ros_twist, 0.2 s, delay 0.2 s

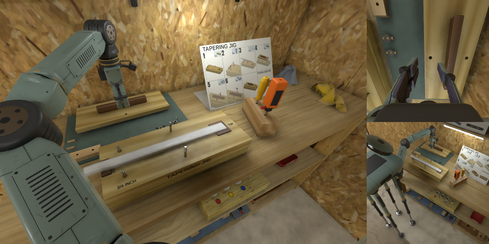R 836 -37 118, -1 -1 -100, 100 1 -1, 45. Base. Camera 233 -35 477, 68 -32 -66, -42 -91 0

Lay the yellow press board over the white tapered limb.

twist: {linear: {x: 0.084, y: 0.003, z: -0.012}, angular: {x: 0.00, y: 0.00, z: 0.00}}
gripper: {position: 0.045}
cmd_vel: {linear: {x: 0.000, y: 0.000}, angular: {z: 0.00}}
